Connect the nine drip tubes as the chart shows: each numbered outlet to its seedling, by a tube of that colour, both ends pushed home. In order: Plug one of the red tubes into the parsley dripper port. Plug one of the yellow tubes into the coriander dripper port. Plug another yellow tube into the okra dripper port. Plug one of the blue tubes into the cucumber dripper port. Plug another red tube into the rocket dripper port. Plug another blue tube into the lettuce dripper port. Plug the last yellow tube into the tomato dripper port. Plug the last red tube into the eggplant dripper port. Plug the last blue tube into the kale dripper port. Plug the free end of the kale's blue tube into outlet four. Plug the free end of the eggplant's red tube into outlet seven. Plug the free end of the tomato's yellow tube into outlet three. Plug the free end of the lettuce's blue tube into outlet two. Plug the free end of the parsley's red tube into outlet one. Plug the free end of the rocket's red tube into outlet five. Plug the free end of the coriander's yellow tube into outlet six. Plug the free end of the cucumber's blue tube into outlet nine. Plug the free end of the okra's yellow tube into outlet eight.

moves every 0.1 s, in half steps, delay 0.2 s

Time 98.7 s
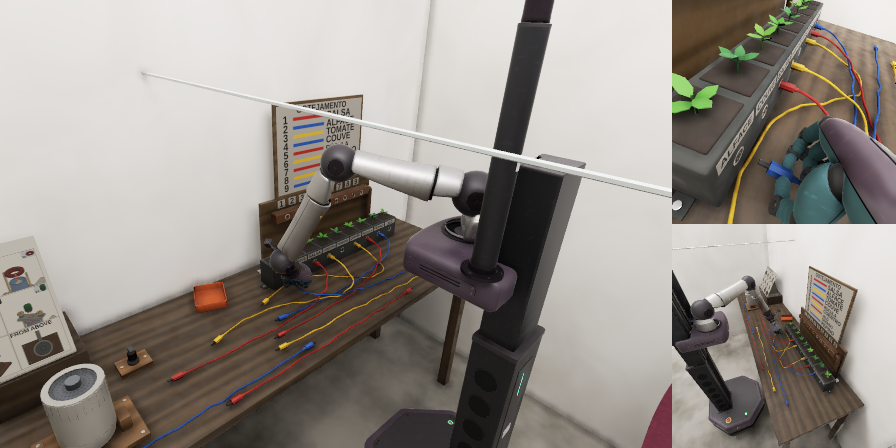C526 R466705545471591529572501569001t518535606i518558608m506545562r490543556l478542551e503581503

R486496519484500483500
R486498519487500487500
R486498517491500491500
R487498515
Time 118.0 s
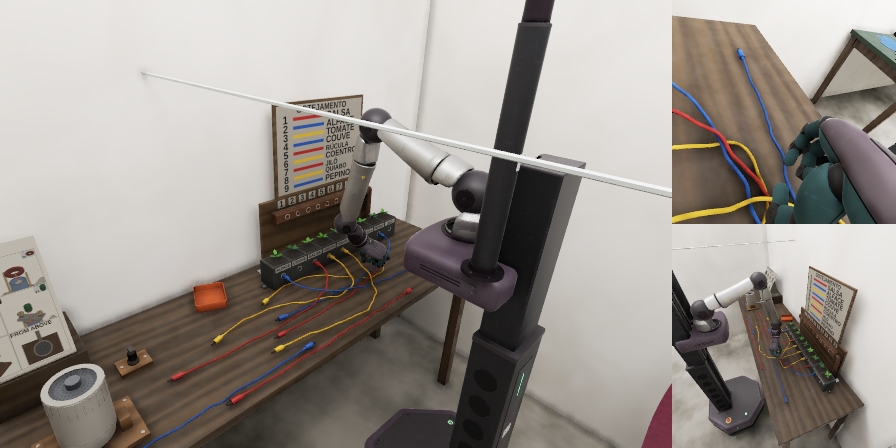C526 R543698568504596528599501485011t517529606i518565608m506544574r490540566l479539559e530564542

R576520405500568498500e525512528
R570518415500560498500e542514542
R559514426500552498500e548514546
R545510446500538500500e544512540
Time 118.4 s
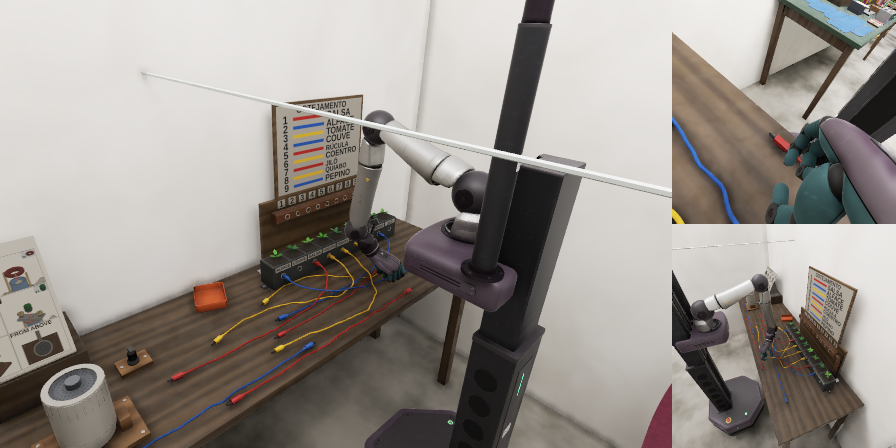C526 R556702551515596525585500448011t517529606i518565608m506544574r490540566l479539559e534566546

R531506463500526500500e535506529
R516502480
hold
hold
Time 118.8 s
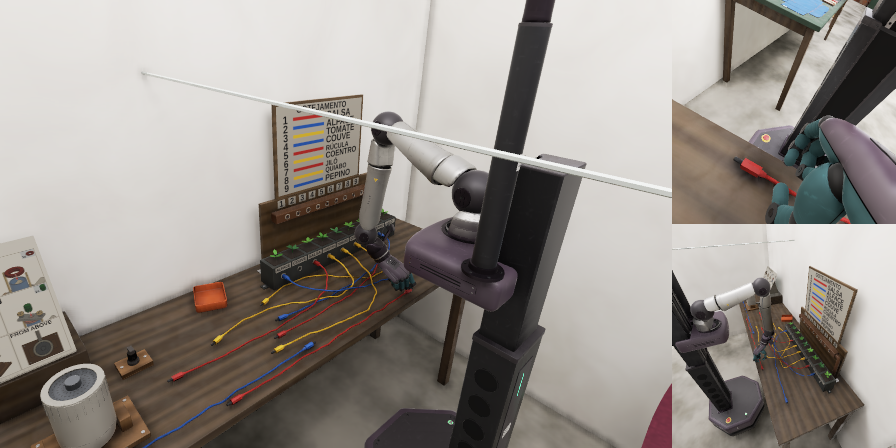C526 R562703544520595522574500433011t517529606i518565608m506544574r490540566l479539559e540568552

hold
R509508507500504500500
R517518514500506500500
R528530521500510500500
R532536525500510500500
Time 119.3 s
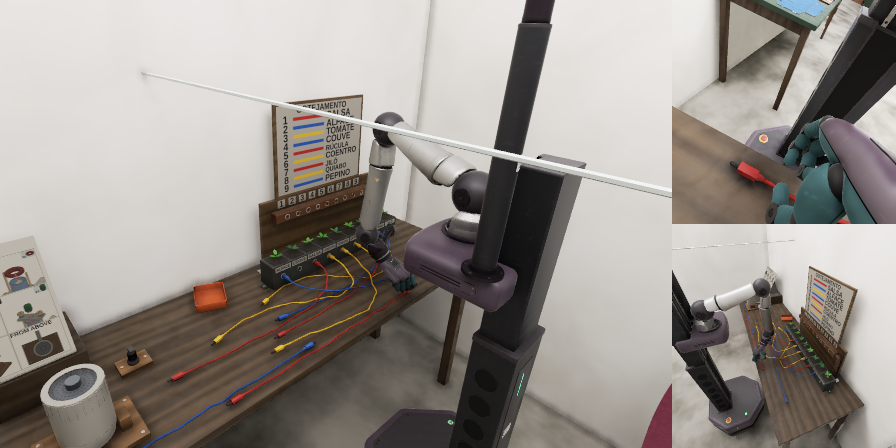C526 R563704544520595522573500432011t517529606i518565608m506544574r490540566l479539559e541569553

R528538523500508500500
R520536516500506500500
R511530507
R504524502
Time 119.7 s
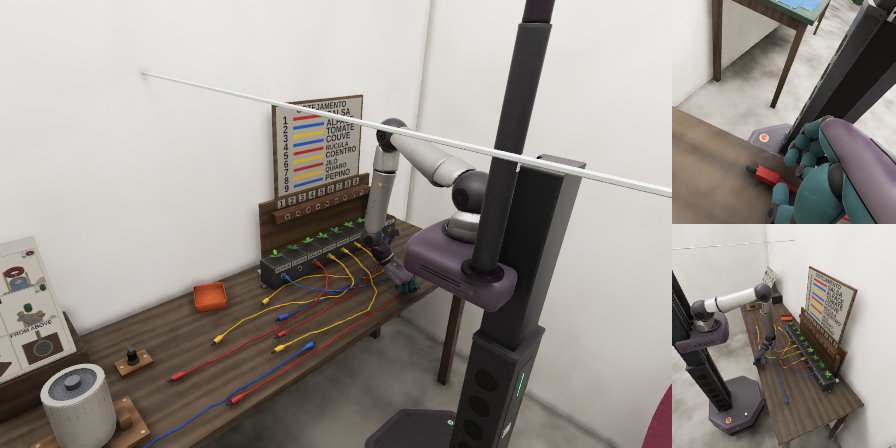C526 R567710548522595521569500428011t517529606i518565608m506544574r490540566l479539559e545576557

R502514500
hold
hold
Rt500505500i500495500
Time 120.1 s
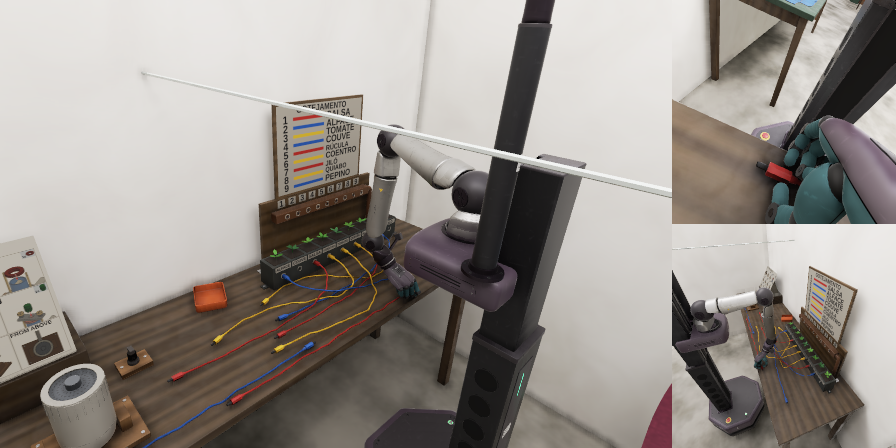C526 R568714549522595520568500427011t517529606i518565608m506544574r490540566l479539559e545579558

R502500498
hold
Rt500502500i500495500
Rt501501498i501496498
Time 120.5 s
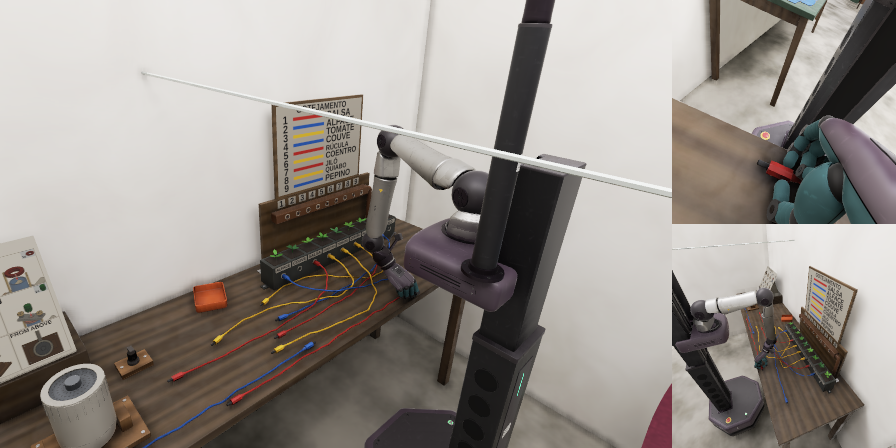C526 R568714549522595521569500427005t517533607i518561608m506544574r490540566l479539559e545579558

Rt501510494i502489493m500500498r500500497l500500498
Rt502518489i504483488m500500497
Rt502520488i504481488m500500497r500500497l500500497
Rt503521488i504481488m500500497r500500497
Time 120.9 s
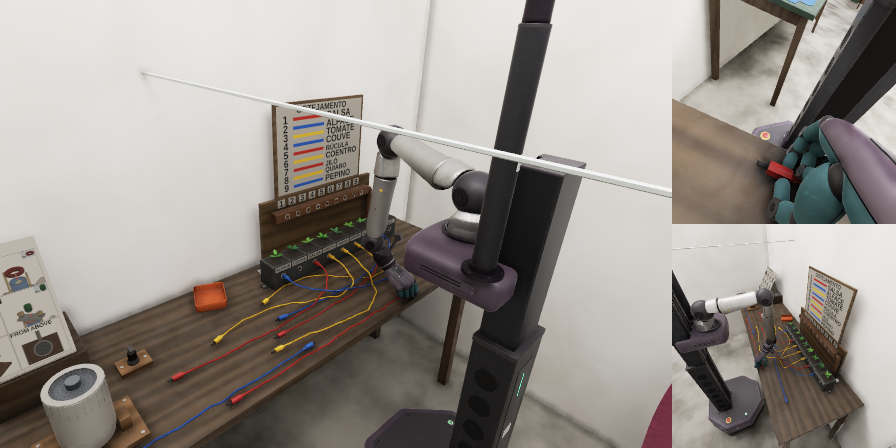C526 R568714549522595521569500427002t518534605i519558606m506544572r490540564l479539558e545579558

Ri504481488m500500497r500500497l501501498
Ri504480488m500500497r500500497l501501498
Rm500500497r500500497l501501498
hold
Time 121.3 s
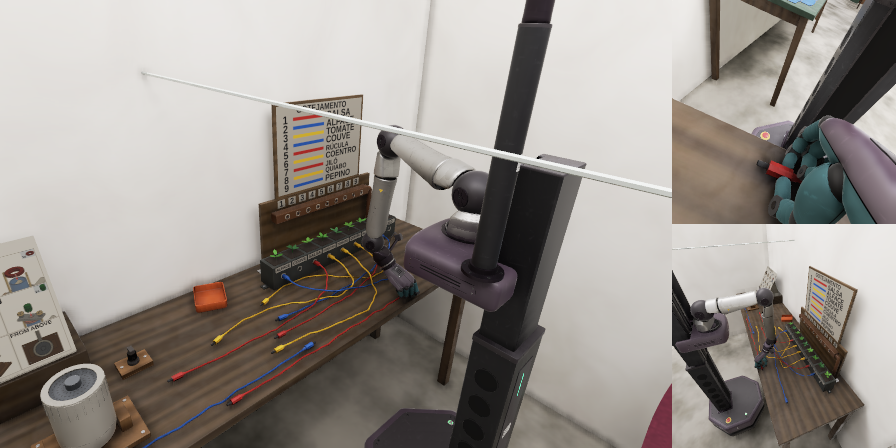C526 R568714548522595521569500427001t518535605i519558607m506544568r490540561l479540555e545579558

Ri504480486m500500497r500501497l500500498
hold
Rm500500497l500500498
hold
R502490500m500501498r499501498l500501499
R502474502500498500500
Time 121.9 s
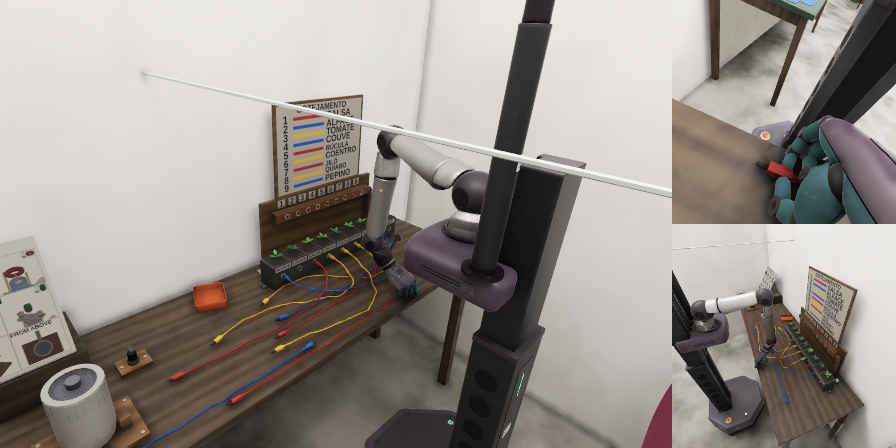C526 R568714548522595521569500427001t518535606i519558607m506544564r490541557l479541552e545579558

R501452510500490500500
R500432520500478500500
R496424547502466500500
R493428575504458498500e487436471
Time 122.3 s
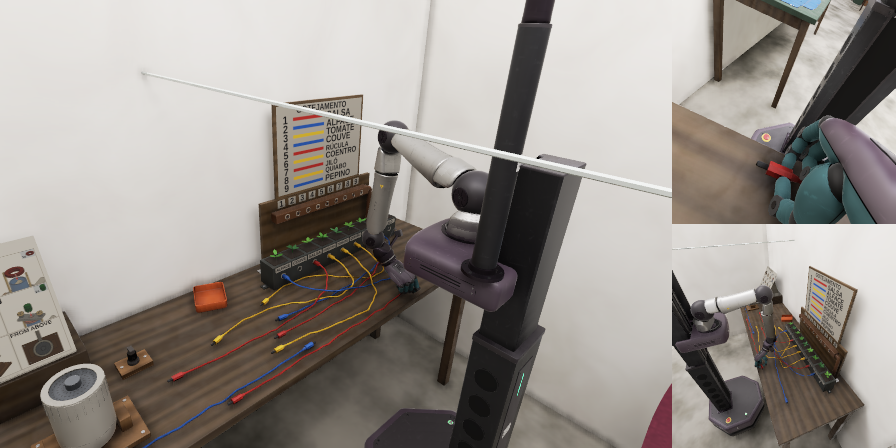C526 R568707550520595522572500431002t518535606i519558607m506545563r490542556l478541551e545572556

R487436602504452498500
R485442616504448498500
R483446624504448498500
R485450624504448498500
